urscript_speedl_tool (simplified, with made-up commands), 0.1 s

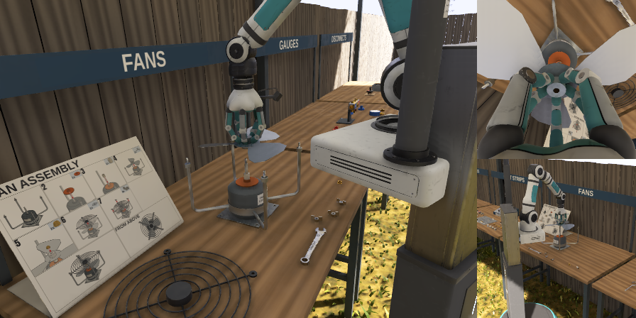R 8 281 926, 1 100 1, -72 1 -69, 24, tips 0 -20 145, 20 -7 146, 12 16 146, -12 17 146, -19 -6 146. Base. Camera 526, -2 35 94, 100 6 0

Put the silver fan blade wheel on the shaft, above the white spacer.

speedl(in_tool([-0.001, 0.017, 0.050, 0.00, -0.03, -0.02]), a=5)
rq_move(239)
set_thumb([0.000, 0.000, 0.000])
set_index([0.000, 0.000, 0.000])
set_middle([0.000, 0.000, 0.000])
set_ring([0.000, 0.000, 0.000])
set_little([0.000, 0.000, 0.000])
set_base([0.000, 0.000, 0.00])
